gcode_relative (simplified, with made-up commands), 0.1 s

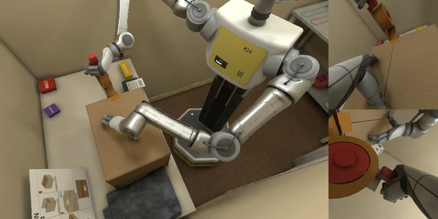R 598 -471 1235, 80 -59 -11, 59 80 -8, 0, tips 23 65 115, 22 41 72, 6 40 71, -11 39 66. L 632 -211 1035, 1 0 -100, -21 98 0, 104, tips 6 40 114, 24 -142 112, 7 -143 112, -11 -143 108. Base. Camera 770 172 1886, -37 -32 -87, -69 73 2

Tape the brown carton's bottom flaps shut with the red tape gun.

T1 G91 G1 X-1.7 Y-4.8 Z0.8 A0.0 B0.0 C0.0 S0.3
T2 G91 G1 X0.3 Y0.2 Z-0.1
